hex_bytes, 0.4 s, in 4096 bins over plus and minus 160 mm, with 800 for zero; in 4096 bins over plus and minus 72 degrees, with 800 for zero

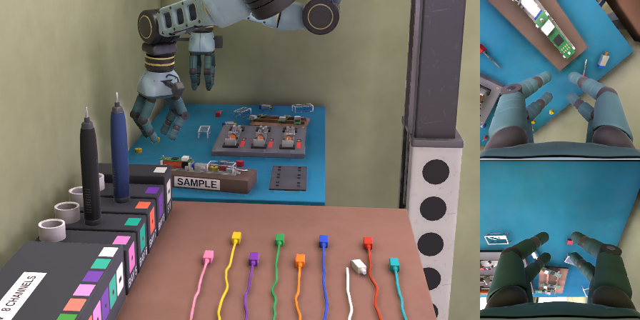R -97 429 2046, 0 100 1, 9 -1 100, 31, tips 18 -24 131, 19 24 131, -19 24 131, -19 -23 131. L -166 435 1582, -4 100 6, -85 0 -53, 24, tips 19 20 131, 19 -20 131, -19 -20 131, -19 20 131. Base. Camera 526, 0 30 95, 100 0 0

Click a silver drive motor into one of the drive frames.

8017FA7FF800800800B8D800800800800800800800800800800800800957BB495D8008257EBC84800800800800800800800800800800800800800800800
